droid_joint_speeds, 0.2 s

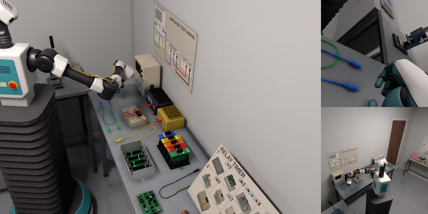R joints -2 60 92 101 -75 -97, 375 -424 66, 25 5 -97, 4 100 6, 12, tips 17 28 106, 17 67 108, 6 44 74, -10 40 66, -21 39 60. Torso joints 451. Base. Camera -1359 -787 1207, 81 2 -58, 4 -100 3

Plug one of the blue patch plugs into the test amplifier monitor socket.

[-0.13, -0.02, 0.03, 0.20, -0.10, -0.90, 0.88, 0.000, 0.000, 0.000, 0.000, 0.000, 0.000, 0.000, 0.000, 0.000, 0.000, 0.000, 0.000, 0.000, 0.000, 0.000, 0.000, 0.000, 0.000, 0.00]
